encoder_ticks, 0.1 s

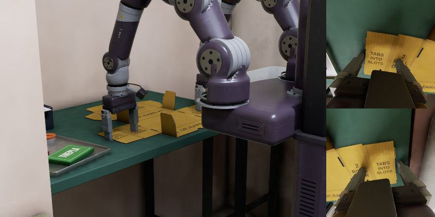R joints 6 32 25 98 6 26 -12, 441 -215 15, 0 5 -100, 2 -100 -5, 94. L joints 6 29 27 99 6 24 -10, 431 215 15, 0 -5 -100, 2 -100 5, 94. Torso joints 652. Base. Camera -617 1068 443, 69 -68 -26, -71 -71 -1
2111,2407,2337,3161,2119,2340,1910,94,2112,2384,2359,3177,2120,2324,1934,94,652,0,0,2048

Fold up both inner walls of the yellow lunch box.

2103,2407,2339,3163,2120,2336,1917,94,2102,2385,2360,3178,2121,2320,1943,94,652,0,0,2048
